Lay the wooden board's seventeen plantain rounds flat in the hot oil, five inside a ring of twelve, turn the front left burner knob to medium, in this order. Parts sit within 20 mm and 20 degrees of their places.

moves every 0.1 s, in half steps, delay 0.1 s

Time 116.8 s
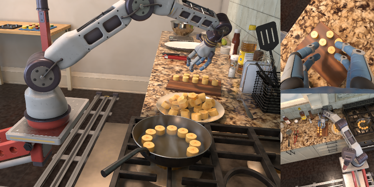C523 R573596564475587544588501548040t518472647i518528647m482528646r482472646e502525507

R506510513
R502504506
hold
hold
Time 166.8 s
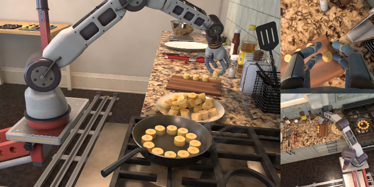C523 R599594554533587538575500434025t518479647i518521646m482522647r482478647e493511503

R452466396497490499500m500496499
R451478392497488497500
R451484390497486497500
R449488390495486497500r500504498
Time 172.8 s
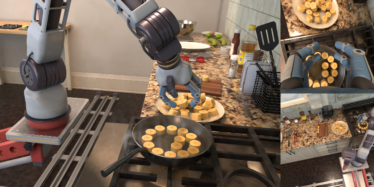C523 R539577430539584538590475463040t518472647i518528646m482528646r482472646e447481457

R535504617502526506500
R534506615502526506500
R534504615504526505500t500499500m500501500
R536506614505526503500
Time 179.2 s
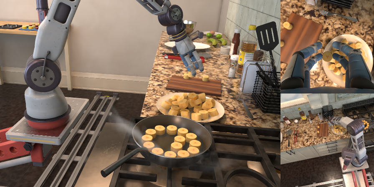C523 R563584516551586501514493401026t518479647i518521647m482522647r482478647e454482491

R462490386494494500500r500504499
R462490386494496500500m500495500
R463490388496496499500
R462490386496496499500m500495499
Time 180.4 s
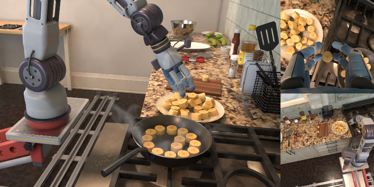C523 R541579447553585498525482405026t518479647i518521647m482521647r482478646e432475473

R462502386494494500500
R462504386494496500500r500505499
R462504386496496499500m500495499r500506499
R465510396495496497500
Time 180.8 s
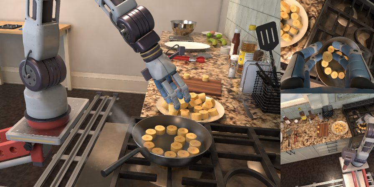C523 R533579424553585497528479406026t518479647i518521647m482521646r482478646e432476468

R469526407496496499500
R476532432
R486532456498500501500
R492522482
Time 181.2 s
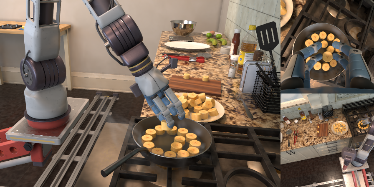C523 R527583405554584497531477408026t518479647i518521647m482522647r482479647e436478459

hold
R500502500
hold
hold
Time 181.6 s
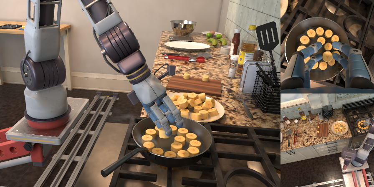C523 R526586402554584496531476408026t518479647i518521647m482522647r482479647e437478457

hold
R500514500503500501500m500494499
R500530500507500502500m500494498
R500546500507500502500
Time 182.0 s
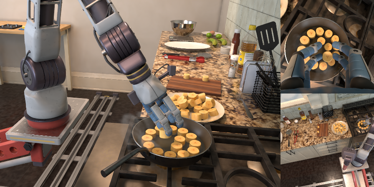C523 R526587402554584496531476408026t518479647i518521647m482522647r482479647e438478457

R500550500505500503500
R500544500m500494498
R500528500502500499500t500498500i500501500m500495499r500504498
R500512500t500495500i500505500m500499499r500500498
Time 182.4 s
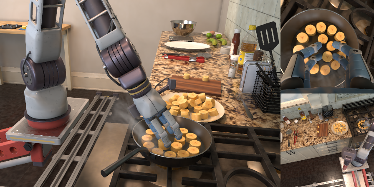C523 R526596402552585500531481407026t518479647i518521647m482521646r482479647e442481452

Rt500495500i500505500m500501499r500499498
Rm500501499r500498499
Rm500501499r500498500
Rm500502500r500497501
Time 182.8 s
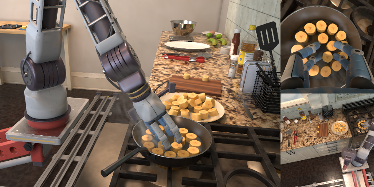C523 R526598402553585500531481407036t518474647i518526647m482523646r482477645e443481451

Rm500503501
Rm500503501r500498501
hold
hold
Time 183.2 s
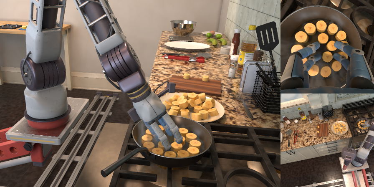C523 R526598402553585500531481407036t518474647i518526647m482525646r482475646e443481451

R500484500
R500464500t500499500i500501500m500501500r500499500
R501432504
R504412511500498500500t500499500i500502500m500502500r500498500
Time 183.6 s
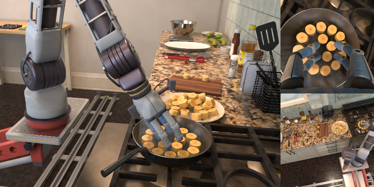C523 R526593402553585500531481407037t518474647i518526647m482526646r482474646e440480454

R509412535501494502500t500499500i500501500
R517430562503488501500
R524462589504484501500
R526484603504482501500
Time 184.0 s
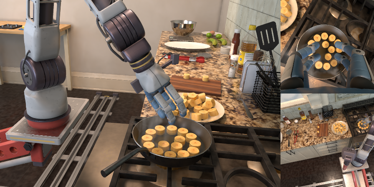C523 R528579409552585502535481408039t518473647i518527647m482528646r482472646e435477461

R529500611503480501500
R527502611503480501500
R529504611504480501500
R527504611505480503500t500499500i500501500r500499500
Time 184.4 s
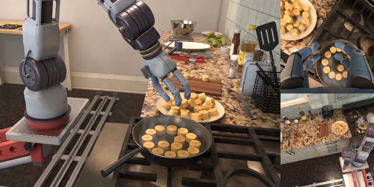C523 R533577431551586510546483413039t518472647i518527647m482528646r482472646e432476468

R527504613505480503500
R527506613504480501500
R529508611504480501500
R529508611505480503500
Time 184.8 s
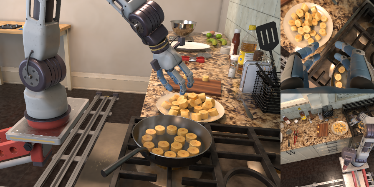C523 R538578454547586519558486420041t518472647i518528647m482528646r482472646e433476471

R529508611505480503500
R529508611503480501500
R529510611503478501500
R529510611505478503500
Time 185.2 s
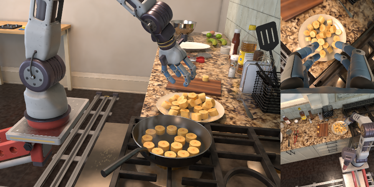C523 R544580480542586528570489429041t518471647i518528647m482528646r482471646e440477475

R529512611505478503500
R527512611503480503500
R529512611503480503500
R529510611503480503500
